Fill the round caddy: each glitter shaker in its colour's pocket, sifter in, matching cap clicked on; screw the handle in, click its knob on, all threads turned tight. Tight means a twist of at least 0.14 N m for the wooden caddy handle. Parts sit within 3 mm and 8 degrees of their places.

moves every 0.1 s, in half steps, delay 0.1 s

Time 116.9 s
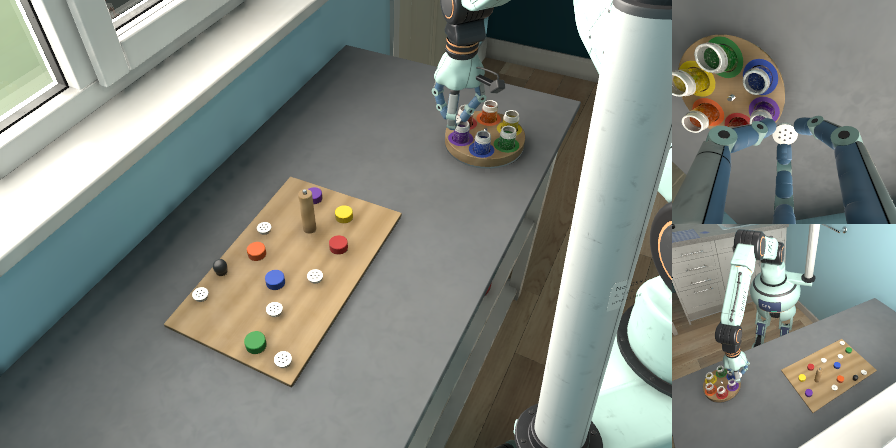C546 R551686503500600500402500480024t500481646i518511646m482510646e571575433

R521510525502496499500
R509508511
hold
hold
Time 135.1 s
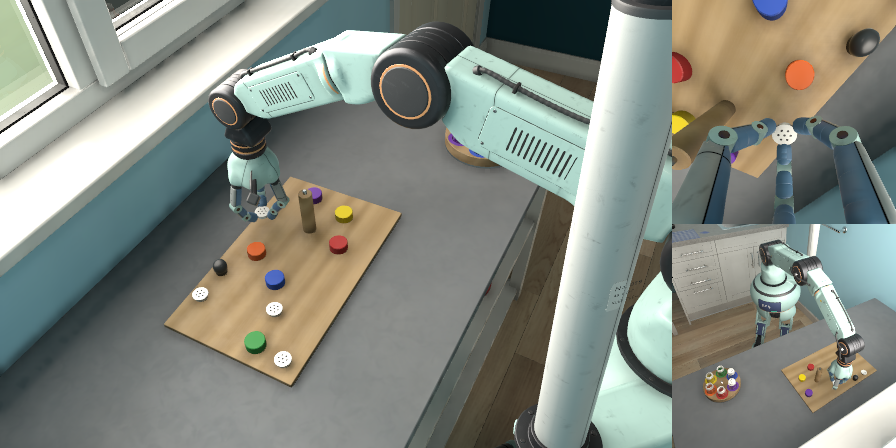C546 R454694451500600501408500540024t500481647i517510647m482511646e520599407

R549416520500486500500
R566432526500486500500
R581456531499488498500
R590478538499488498500
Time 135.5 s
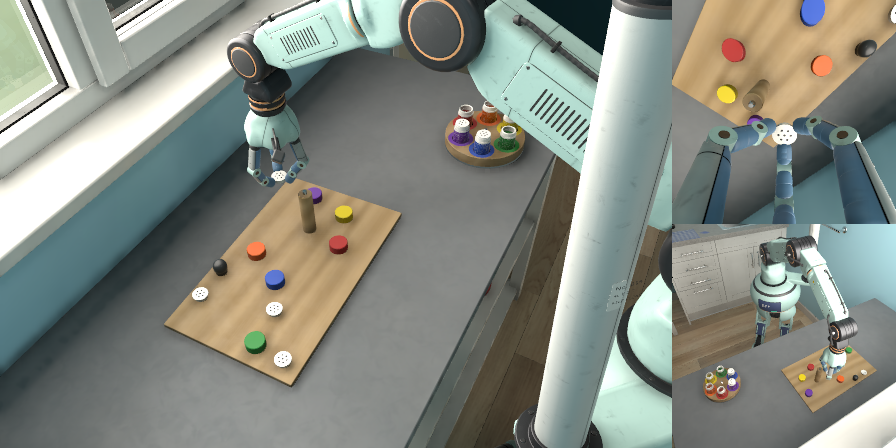C546 R466677456499600501405499530024t500481647i517510647m482511646e529580408

R596496541499488498500
R598506540499486498500
R600510541499486498500
R604512543501486497500
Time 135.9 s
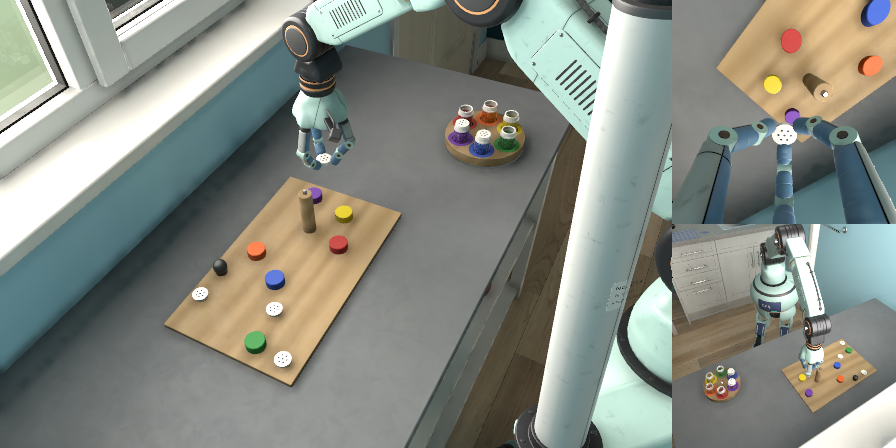C546 R490677465499600500402500519024t500481647i517510647m482511646e543568413

R603514541502486499500
R600514541500486500500
R599512542499488498500
R601512542501488497500
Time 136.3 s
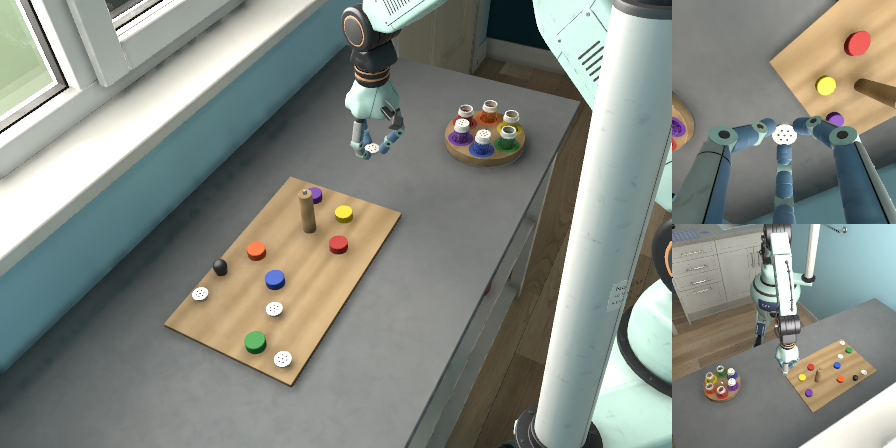C546 R509679473499600500401499510024t500481647i517510647m482511646e551565417

R602512540502486499500
R603512541500486500500
R603512541499486498500
R600514541501486497500
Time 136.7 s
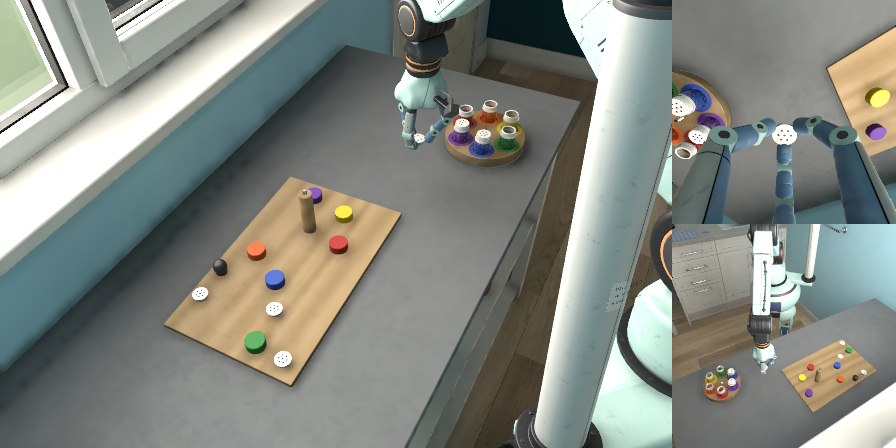C546 R532682482499600500400499500024t500481647i517510647m482511646e561564422

R600514541502486499500
R603512541502488499500
R603512541501488497500m507498498
R602512540499486498500
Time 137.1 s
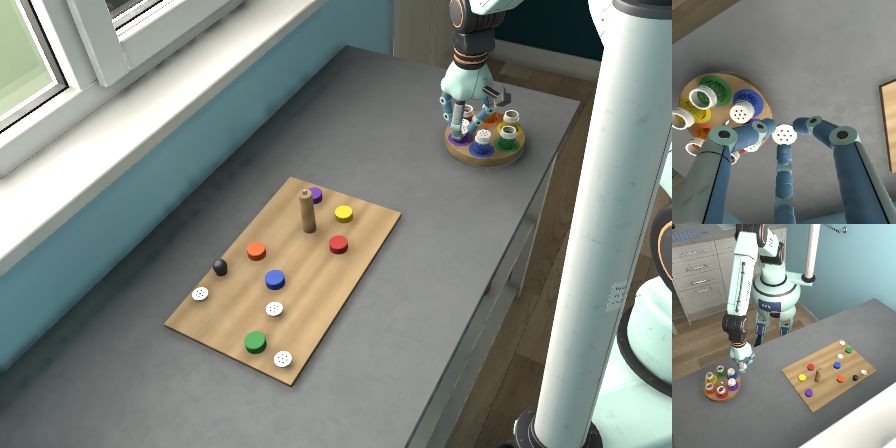C546 R554685491499600500401499490024t500481647i517510647m482511646e572565427

R595512539500486500500
R583510535502488499500
R567508528501492497500
R545506518501494497500
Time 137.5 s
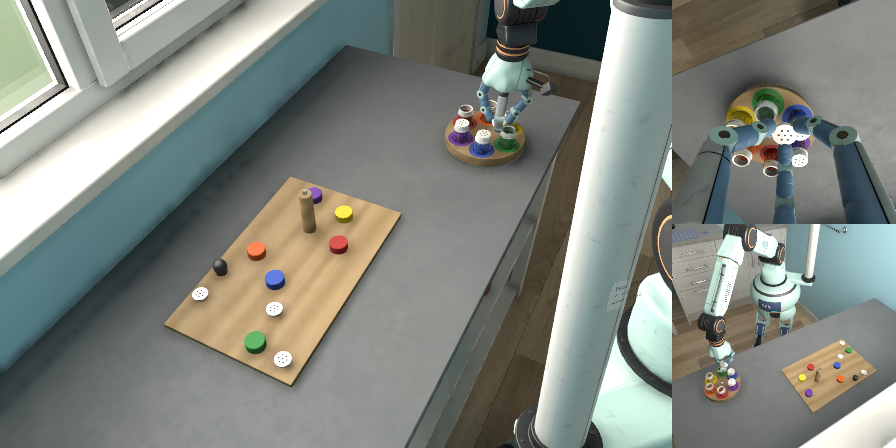C546 R573687499499600500402499480024t500481647i518510647m482512647e582569432

R527504510i493497497m506496497
hold
hold
hold
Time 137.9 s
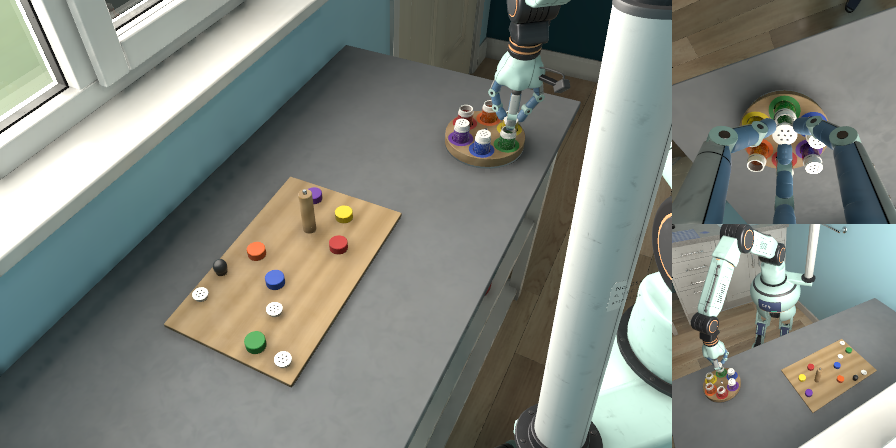C546 R578688501500600500402500478024t500481647i517510647m482511647e585570433

R500502500
R500506500501500502500
R500510500
R500512500
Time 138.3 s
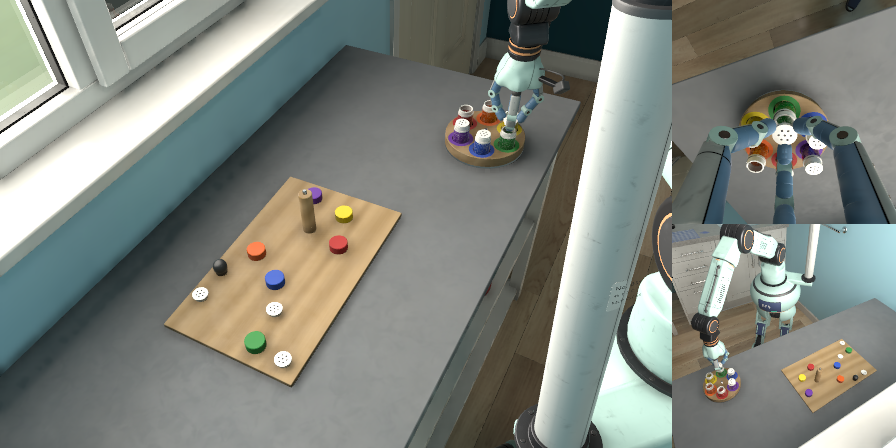C546 R578689501500600501402500478024t500481647i517510647m482511647e585571433

R500512500
R500512500501500502500
R500510500
R500508500
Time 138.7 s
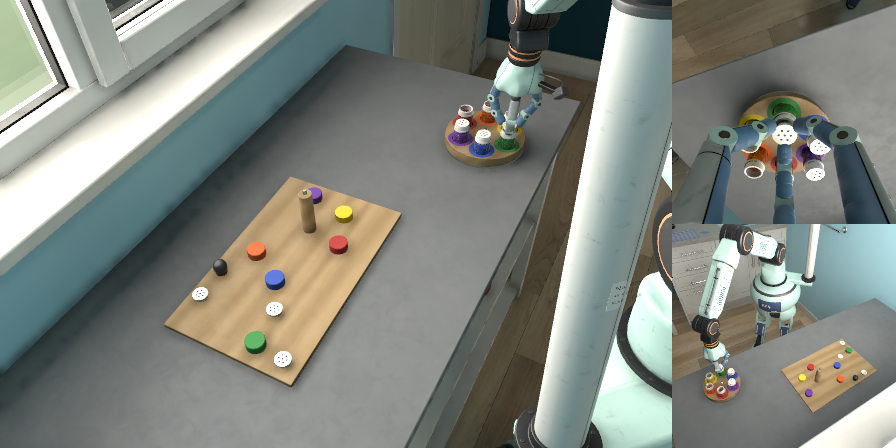C546 R578691501499600501402499478024t500481647i517510647m482511647e585572434

R500510500
R500510500
R500510500
R500508500
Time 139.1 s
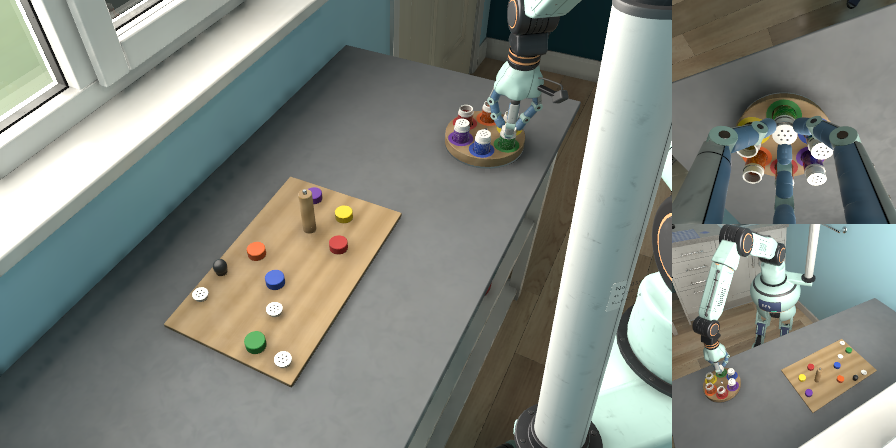C546 R578693501499600501402499478024t500481647i517510647m482511647e585573435

R500506500
hold
R500500500
hold
hold
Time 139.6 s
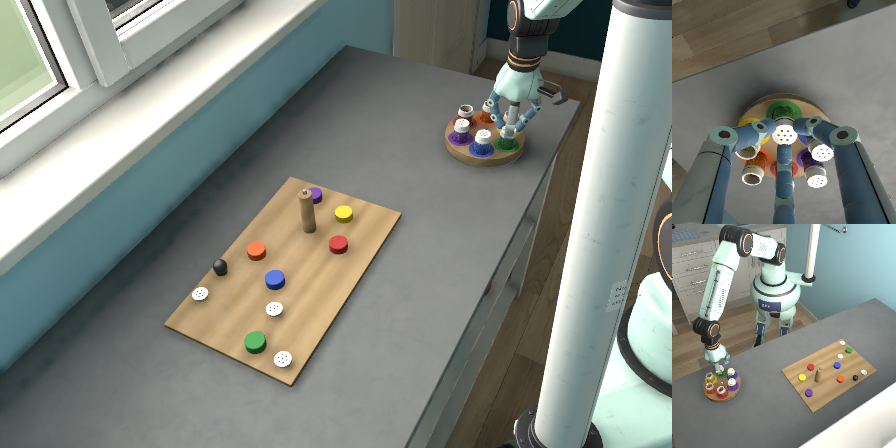C546 R578694501499600501402499478024t500481647i517510647m482511646e585573435

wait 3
Rt500504498i494498498m506497498
Rt500502499i497499499m503499499
Rt500499500i501500500m499500500
Rt500497500i502501500m498501500
Rt500495500i504502500m496502500
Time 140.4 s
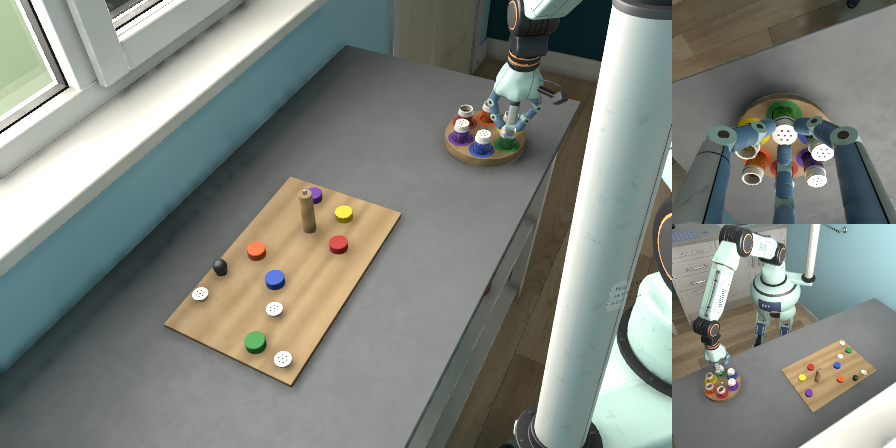C546 R578694501499600501402499478026t500480647i518511647m481511647e585573435

Rt500491500i506504500m493504500
Rt500494500i505503500m495503500
Rm498501500
Ri501500500
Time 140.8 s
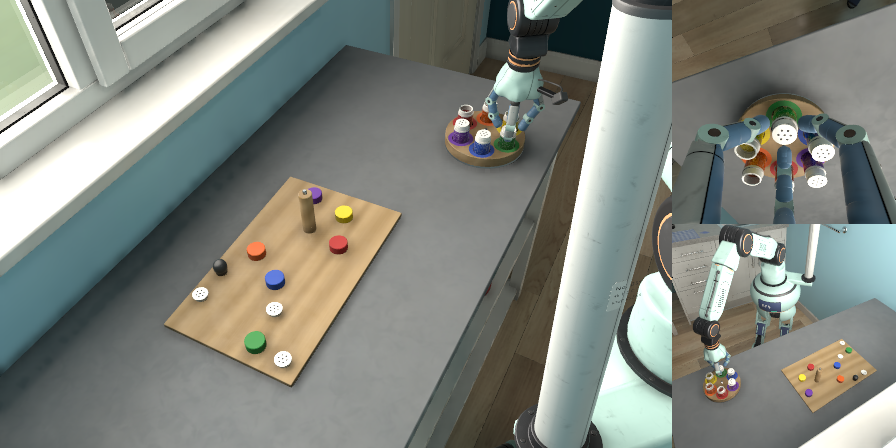C546 R578694501499600501402499478040t500473647i524514647m476515647e585574435

R500488500
R497472499
R478466483500506500500
R454468462500516500500
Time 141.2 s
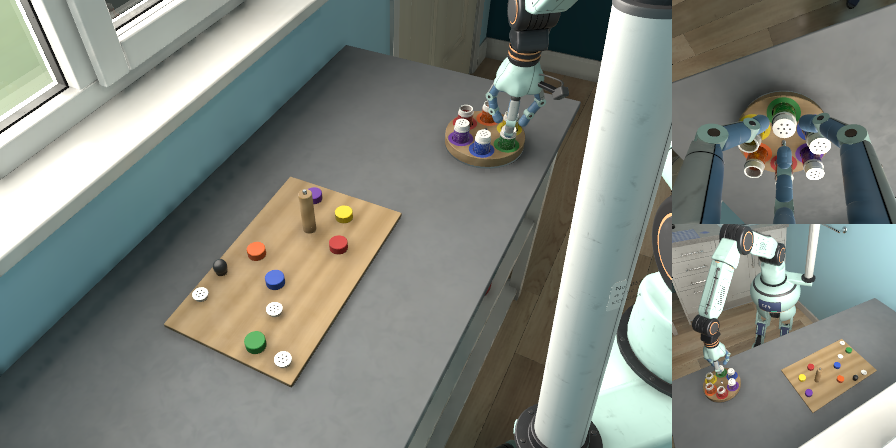C546 R578690500499600501402499479039t500473647i524514647m476514647e585572434

R435476445498524501500
R421486433498526501500
R416498429498528501500
R414502428498528501500
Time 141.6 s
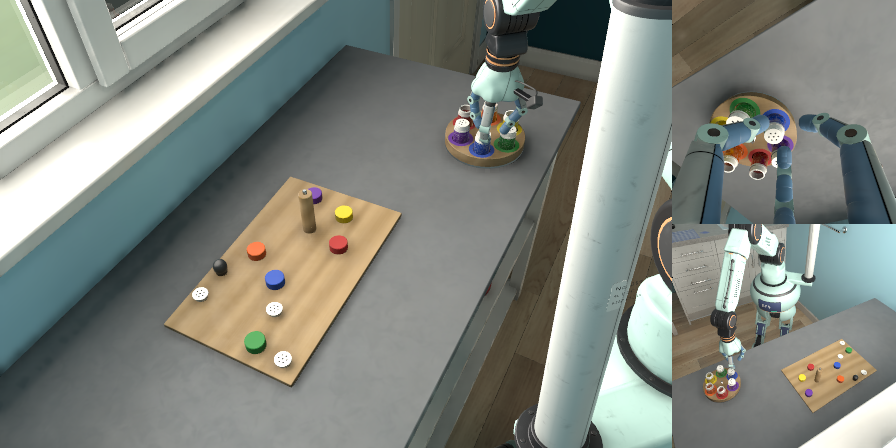C546 R560686486499600501400499500039t500473647i524514647m476514647e576561425

R416506431498528501500
R417508430498528501500
R416508429498528501500
R415510430498528501500
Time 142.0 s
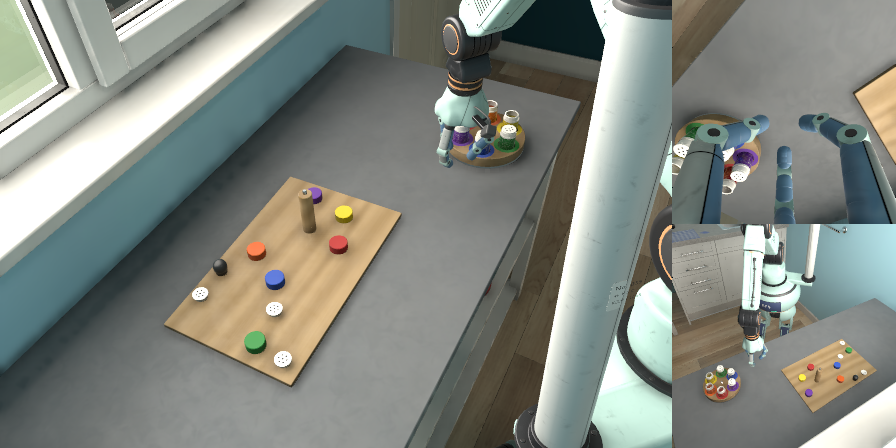C546 R544687472499600501402499518039t500473647i524514647m476514647e569558421

R414512428498528501500
R415512427498528501500
R417510430499528503500
R415512430499530503500
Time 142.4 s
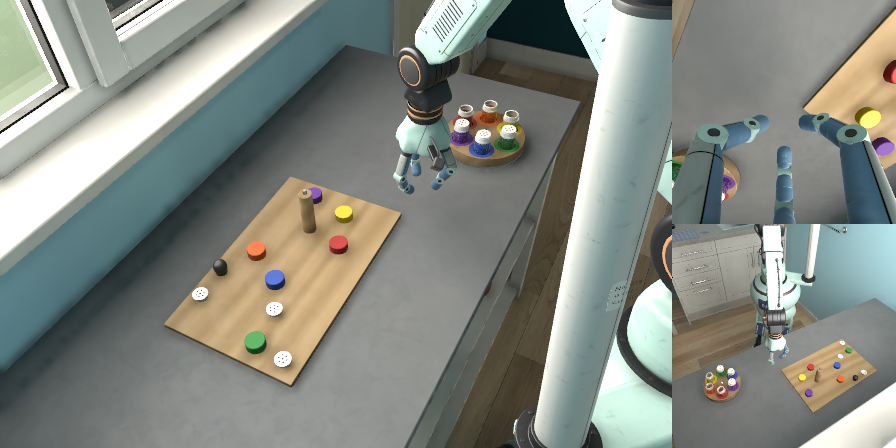C546 R526689457500600501408500538039t500473647i524514647m476514647e559557415

R415512430498530501500
R416512429498528501500
R416510429498528501500
R416510429498528501500
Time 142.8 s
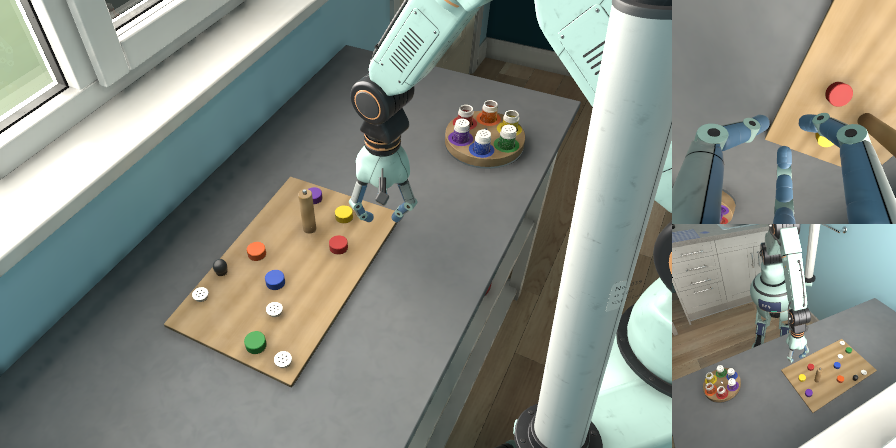C546 R507692441500600501418500558039t500473647i524514647m476514647e548559408

R417510430498528501500
R415512427498528501500
R416512429499528503500
R417510430499528503500
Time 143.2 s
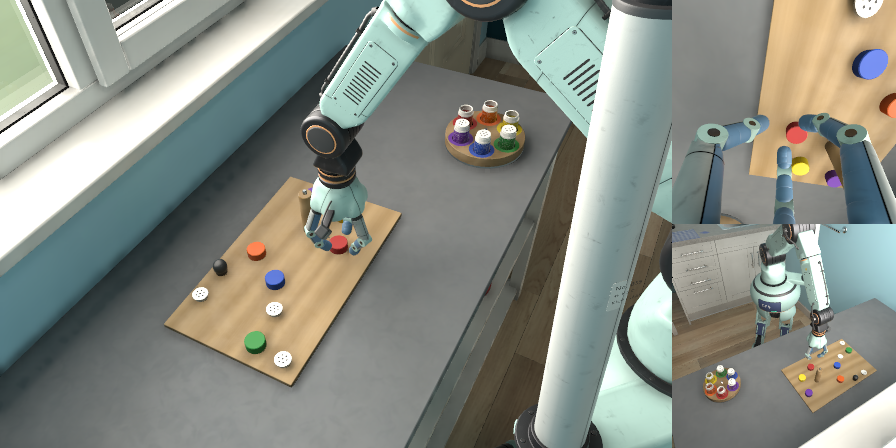C546 R487695424500600500435500576039t500473647i524514647m476514647e534563399

R417510430498528501500
R415512427498528501500
R425510435498526501500
R435508445499522503500
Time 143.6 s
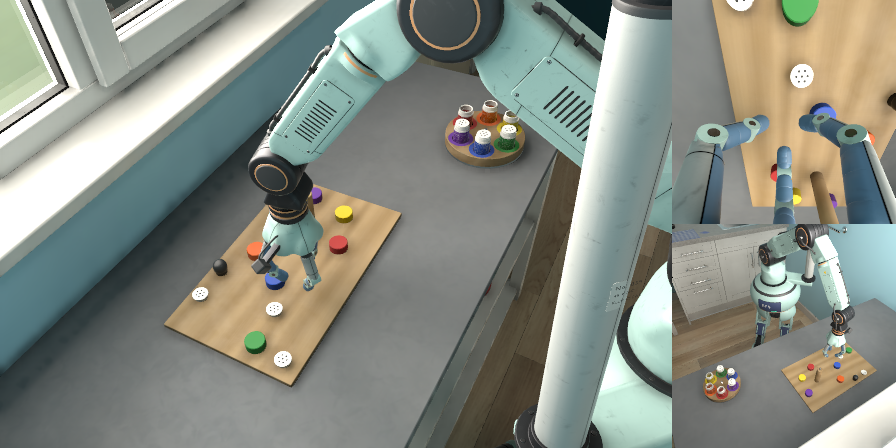C546 R471697410501600500449500586039t500473647i524514647m476514647e526568393

R450506458499518503500
R466504469500512500500
R482502485
hold
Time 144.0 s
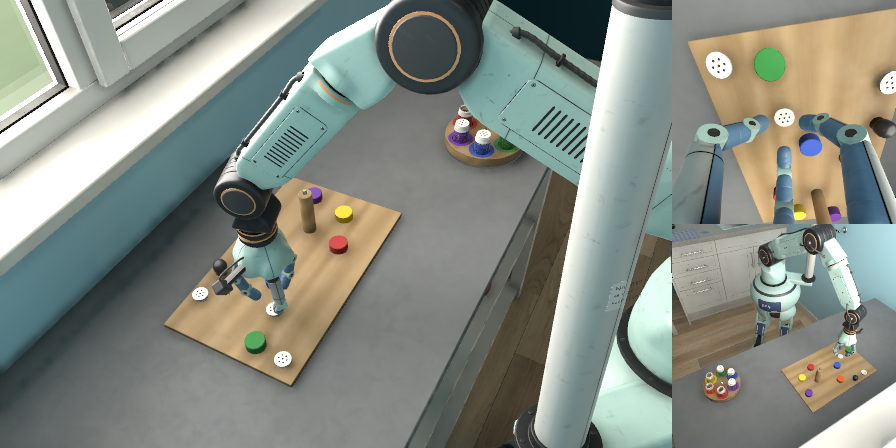C546 R461698402501600500460500592039t500473647i524514647m476514647e519573387

R500500500499500503500
hold
hold
R503512501
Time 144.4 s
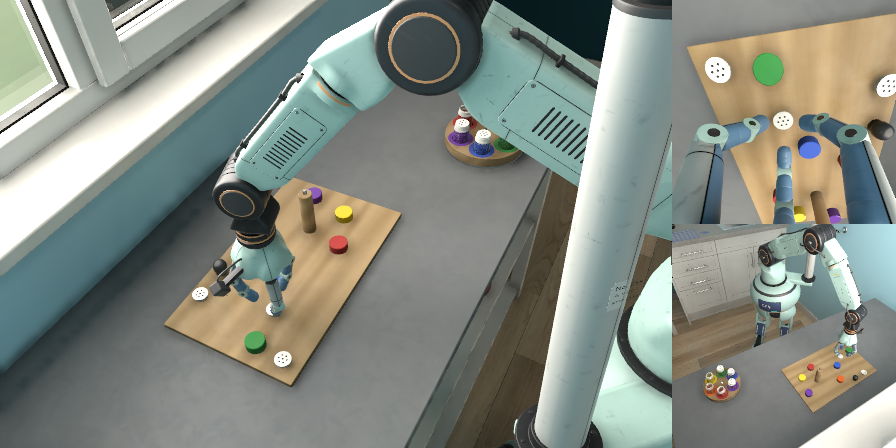C546 R461698402500600500460500592039t500473647i524514647m476514647e520573387

R504524502
R503532501
R500534500
R500528500
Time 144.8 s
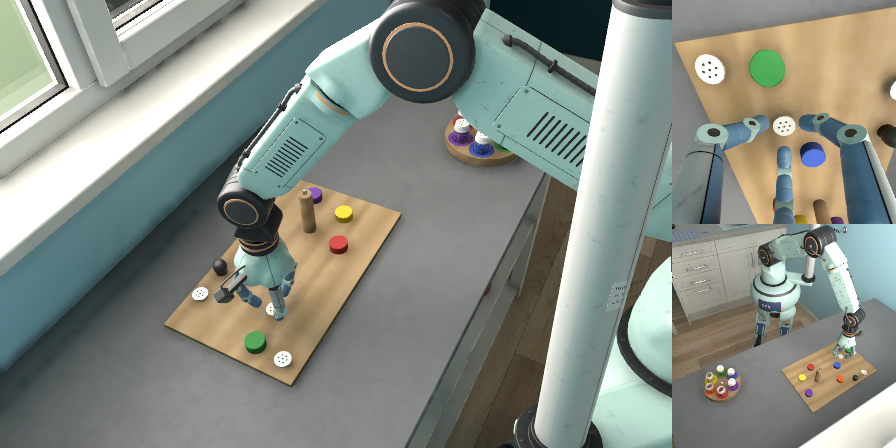C546 R461703402500600500460500592039t500473647i524514647m476514647e518575388

R500520500
R500510500
hold
hold
Rt500505500i495497500m504497500
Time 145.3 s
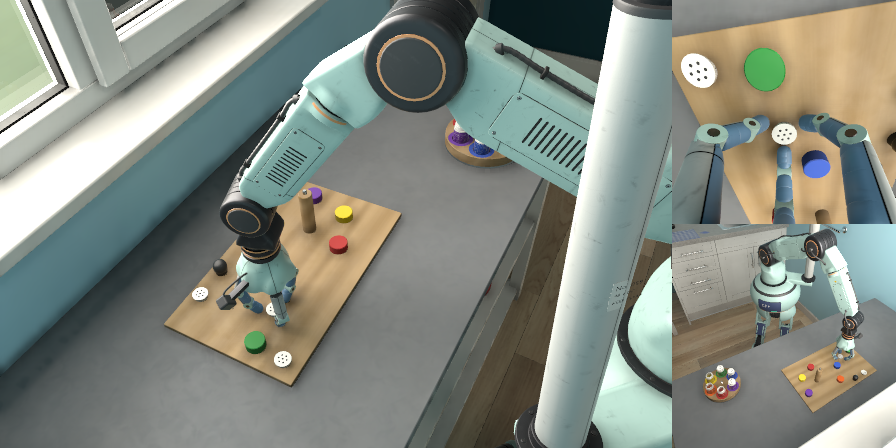C546 R461707402500600500460500592039t500473647i524514647m476514646e517578388

hold
hold
Rt500505500i495497500m504497500
Rt500505500i495497500m504498500
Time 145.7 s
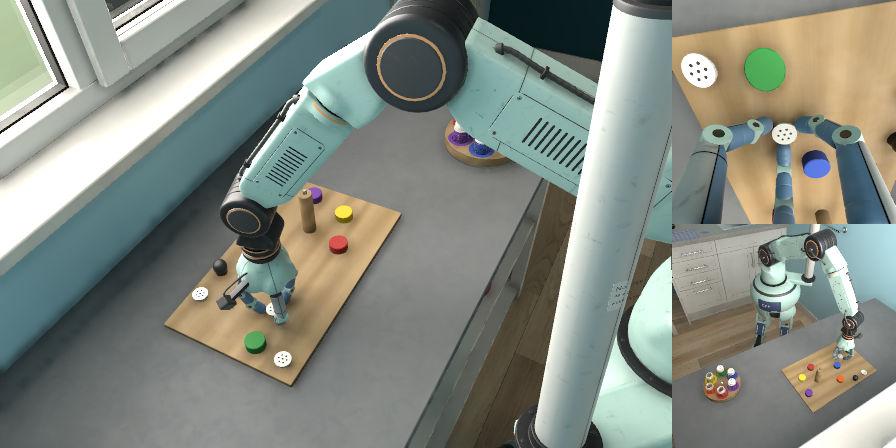C546 R461707402500600500460500592030t500477647i520511647m480512646e517578388

Rt500505500i495497500m504498500
Rt500501499i498499499m502499499
Rt500504498i494497497m506497497
R501496502
R503480501
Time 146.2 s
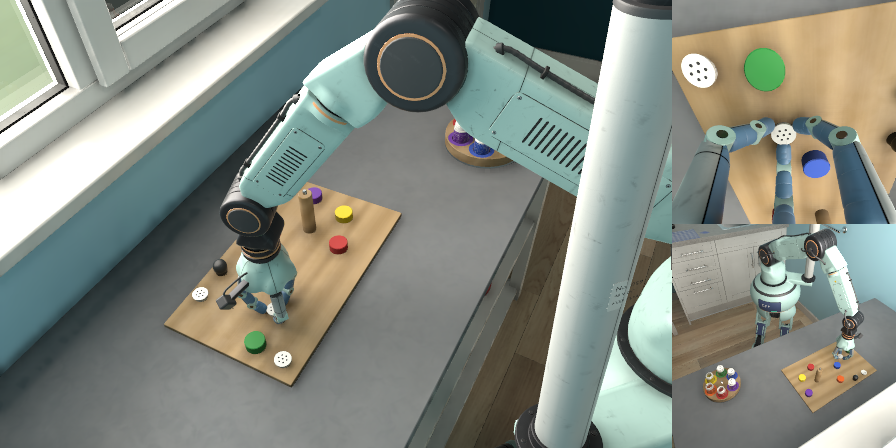C546 R461707402500600500460500592025t500479647i517510647m482510647e517578388

R516470516
R544472539499498498500
R563476560499496498500
R575480572500494500500
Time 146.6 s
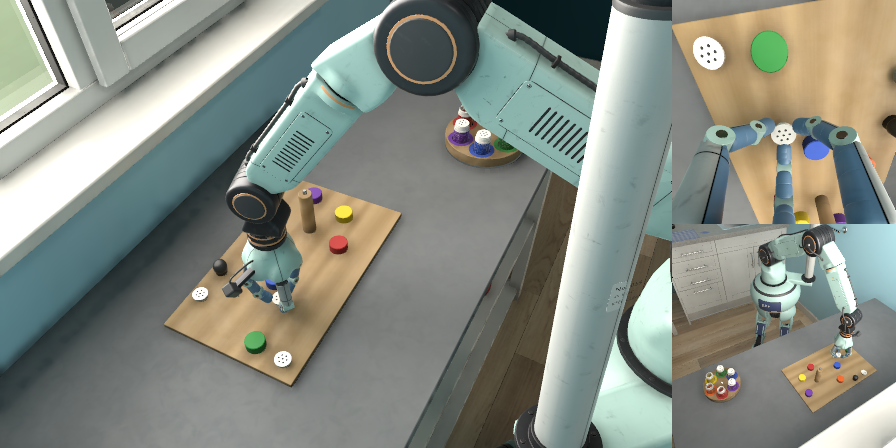C546 R468701408500600500459500591024t500480646i517510647m482510646e523571392

R579484574502492499500
R578486573501494497500
R580486573501494497500
R581486575500494500500
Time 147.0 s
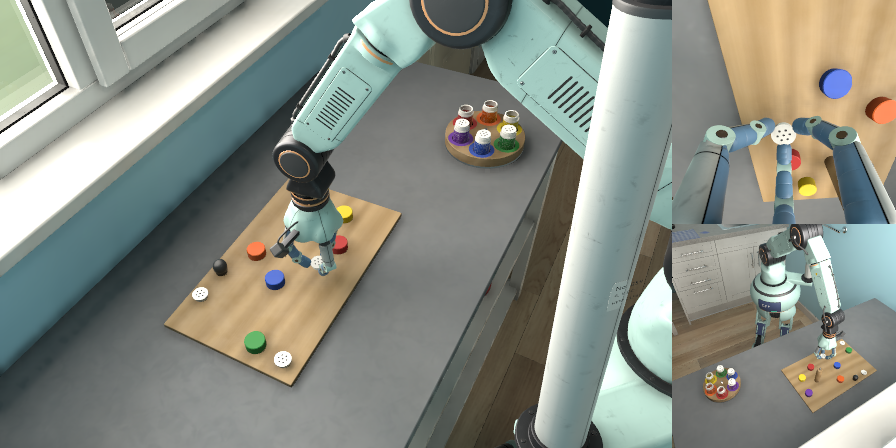C546 R482698422500600500455500589024t500480646i517510647m482510646e531566399

R579488574500494500500
R579488574502494499500
R579488572501494497500
R581488575501494497500
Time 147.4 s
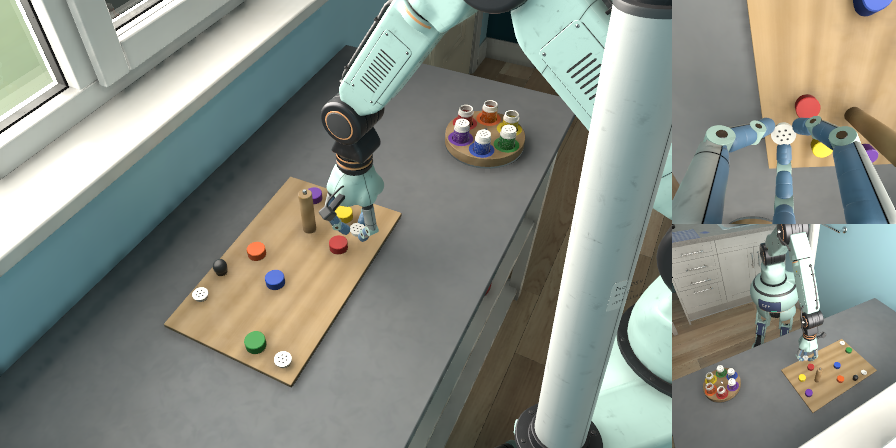C546 R500695438499600500451500587024t500480646i517510647m482510646e542562407

R582488577501494497500
R580488576502494499500m504496498
R579488574502494499500
R579488574500494500500
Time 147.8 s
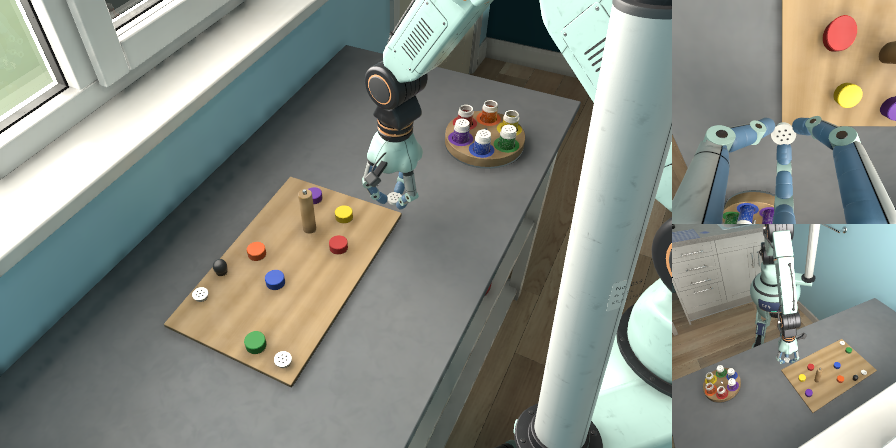C546 R517692454500600500447500585024t500480646i517510647m482510646e552561414

R581488575500494500500
R580490573501494497500
R580490573501494497500
R579488574502494499500
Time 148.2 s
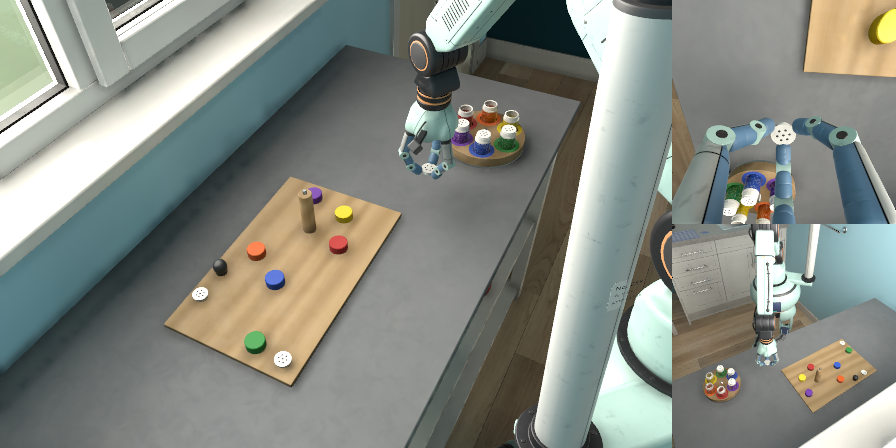C546 R535690471500600499443500582024t500480646i517510647m482510646e562561421

R581488575502494499500
R581490575502494499500
R578492573502494499500
R579490574502494499500
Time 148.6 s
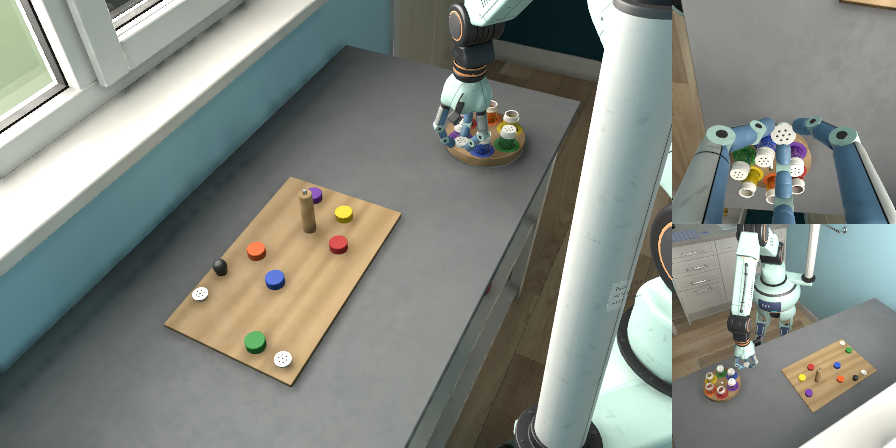C546 R553687487500600500439500579024t500480646i517510647m482510646e572565427

R580492573499494498500
R581494575499494498500
R576500569502494499500i496496498m505498498
R566502561502496499500
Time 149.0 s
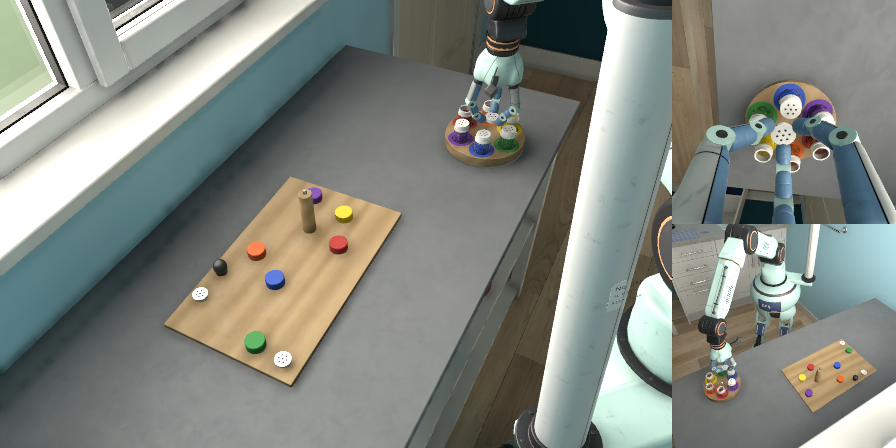C546 R570686503500600499435501576024t500480646i517510647m482510646e581572434

R550506545502496499500
R534512531
R516510516
R506504506
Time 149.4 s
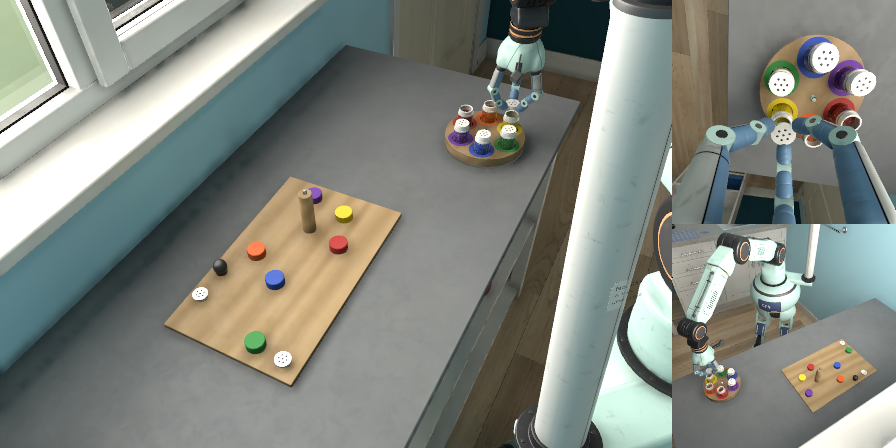C546 R581687514500600500433500574024t500480646i517509647m482510646e587580439

hold
hold
R500502500
R500506500
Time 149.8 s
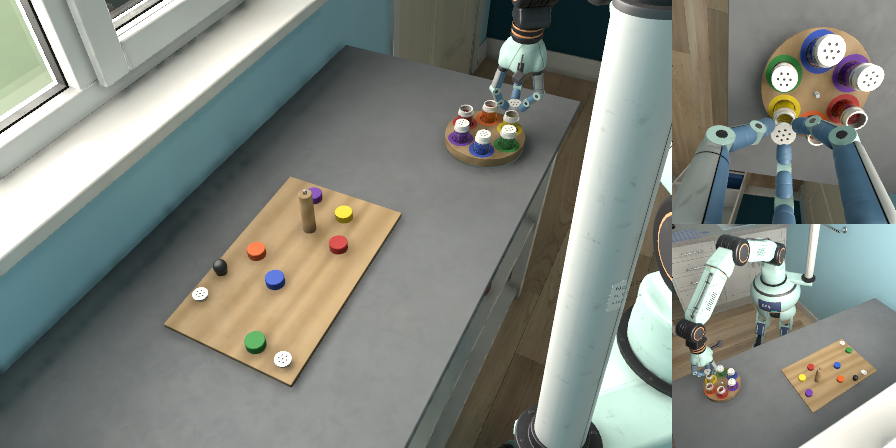C546 R582688514500600500433500574024t500480646i517509647m482510646e587581439

R498510501
R498510501i495498498m504496498
R497510499
R499510498
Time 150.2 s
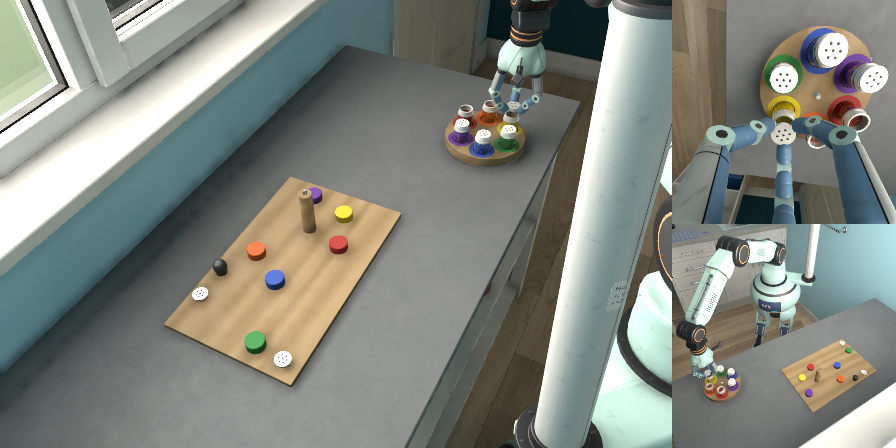C546 R582689514500600500433500574024t500480646i517509647m482510646e587582440

R500512500
R501512502
R500510500498500501500
R500510500
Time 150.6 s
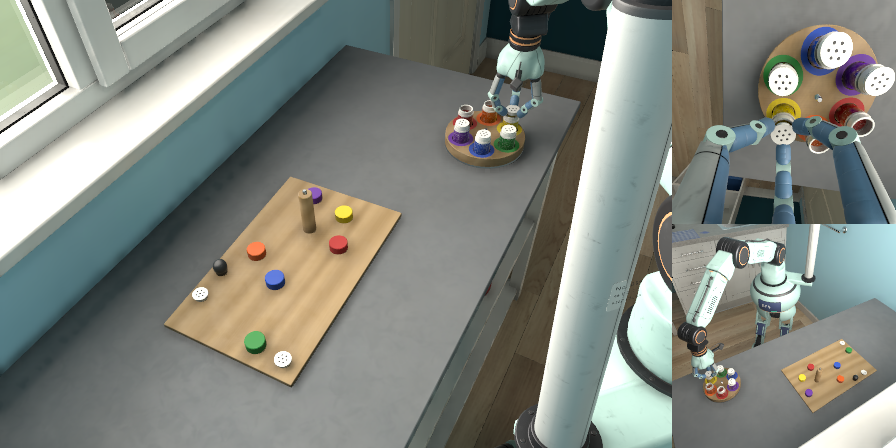C546 R582692514500600500433500574024t500480646i517510647m482510646e587584440

R500510500
R500508500
R500508500
hold
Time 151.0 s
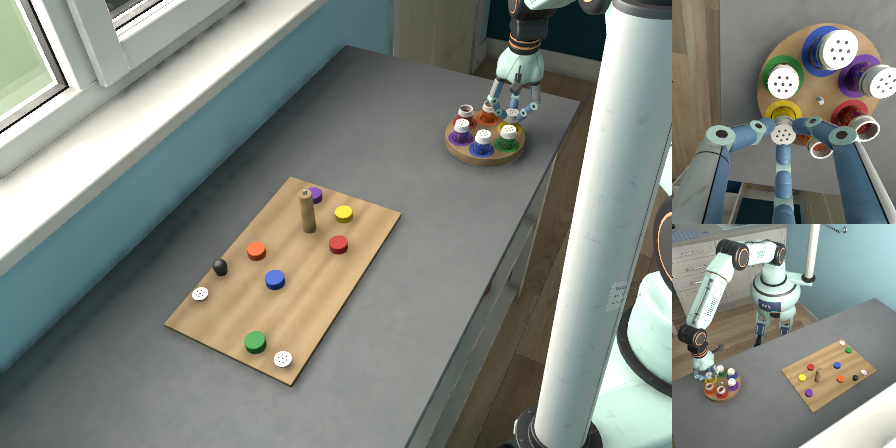C546 R582694514500600499433500574024t500480646i517510646m482510646e587585441

hold
R500500500
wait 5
Rt500502499i498498499m502499499
Rt500500501i499500500m501500500
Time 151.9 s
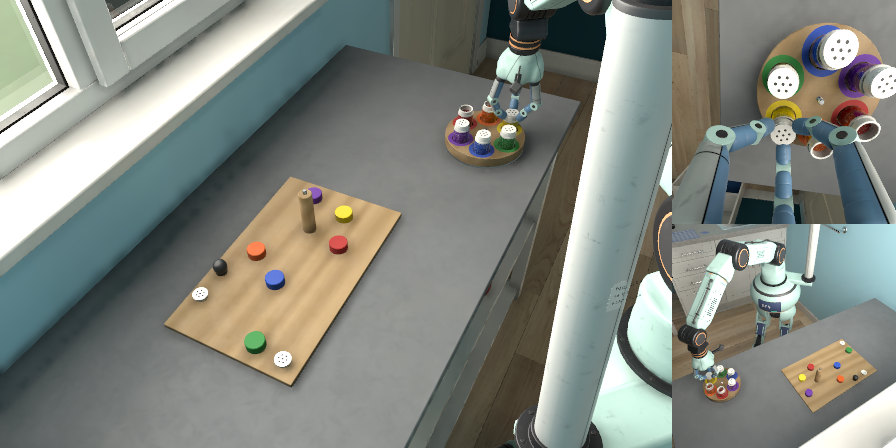C546 R582694514500600499433500574024t500480646i517509646m482509646e587585441

Rt500498500i502501500m498501500
Rt500496500i504502500m496502500
Rt500494499i507504500m494503500
Rm495503500
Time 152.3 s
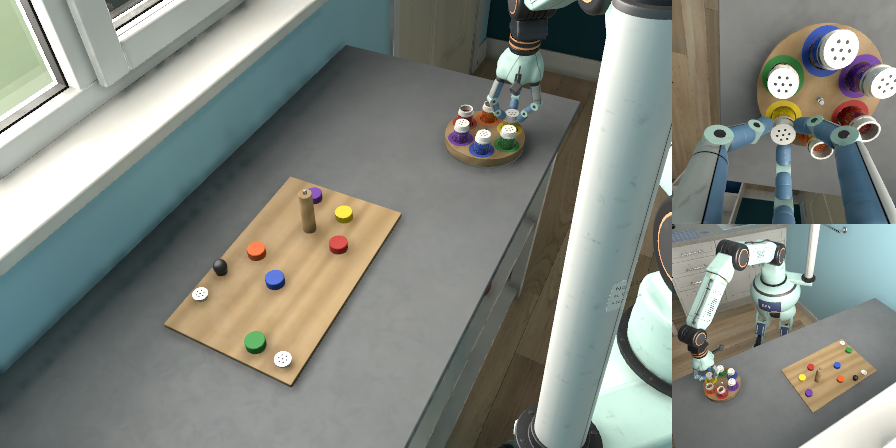C546 R582694514500600499433500574030t500477647i519511646m479511646e587586441

Rt500497500m498502500
hold
R499492498
R499476498
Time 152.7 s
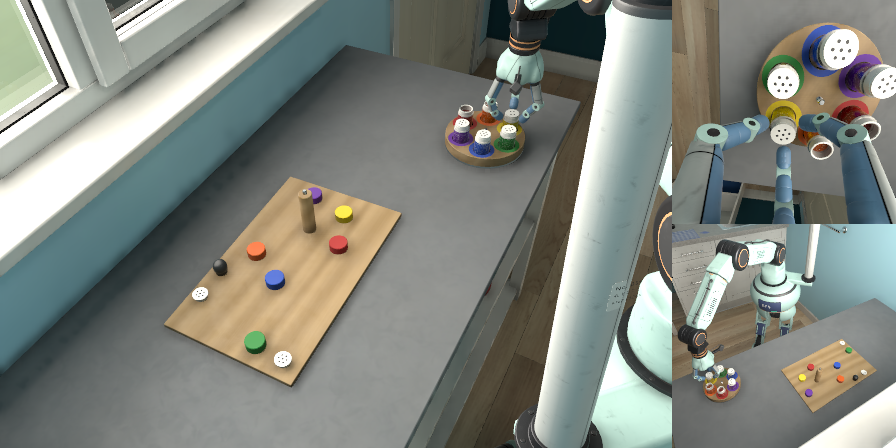C546 R582693514500600499433500574039t500472647i524514647m476513646e587585441

R486466485500498500500
R465464460500496500500
R446472436500494500500
R434484423500492500500
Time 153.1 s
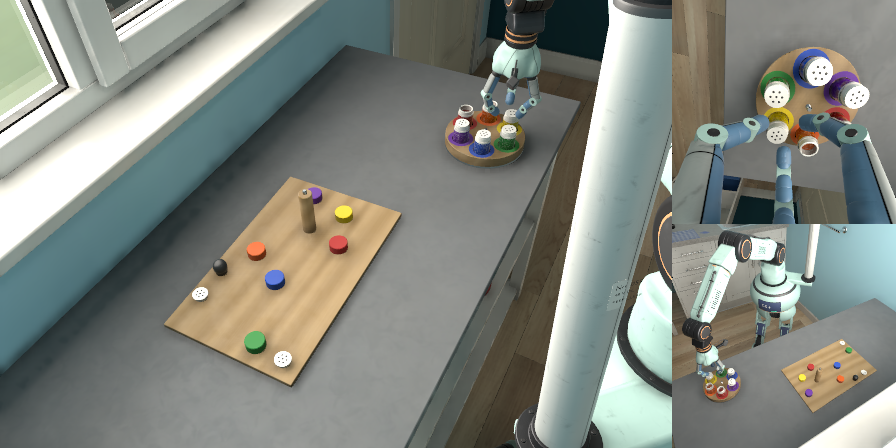C546 R577687508500600500432500573039t500472647i524514647m476513646e585578437

R431494418500492500500
R430500416500492500500
R429504414498492501500
R427506415498492501500
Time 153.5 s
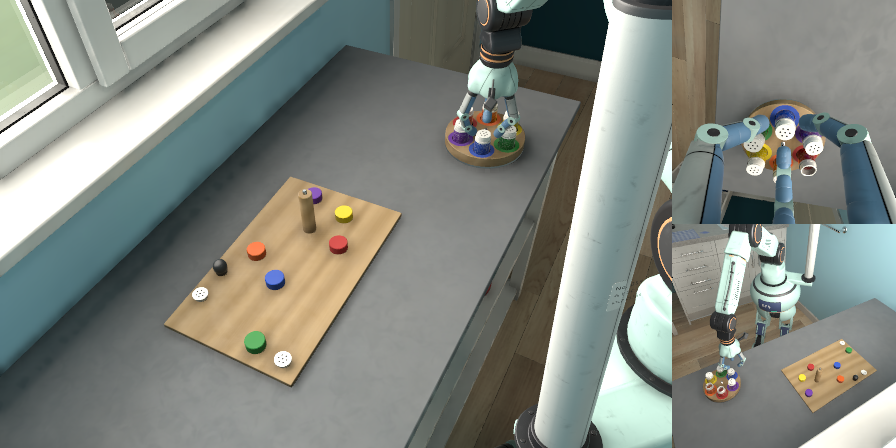C546 R562686490500600501427500569039t500472647i524514647m476513646e577565429

R427508415498494501500
R426508414498492501500
R428508417498492501500
R427510415500492500500
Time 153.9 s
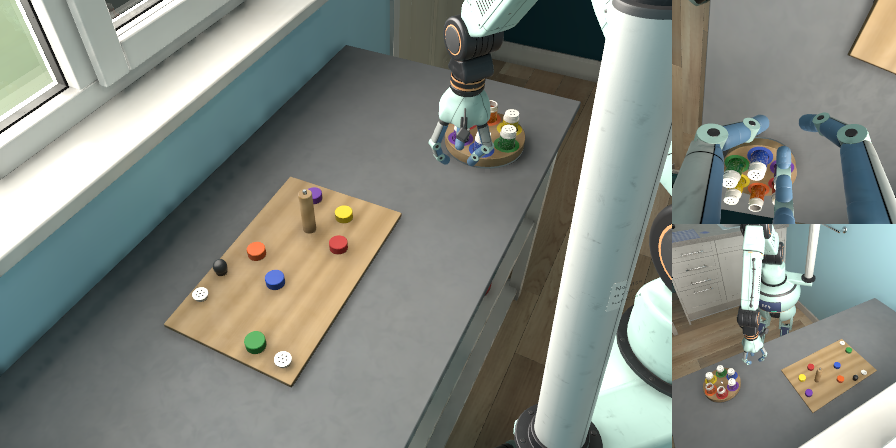C546 R546687472500600500423500564039t500472647i524514647m476513646e569559421

R430510416500492500500
R429510414498492501500
R429510414498492501500
R427510415498492501500
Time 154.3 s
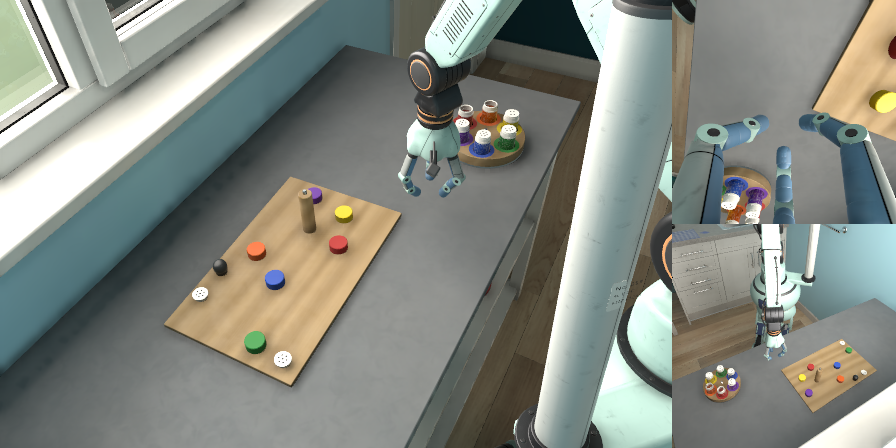C546 R530690453500600500420500560039t500472647i524514647m476513646e560555414

R427508415498492501500
R427508415498492501500
R428510413498492501500
R428510413498492501500
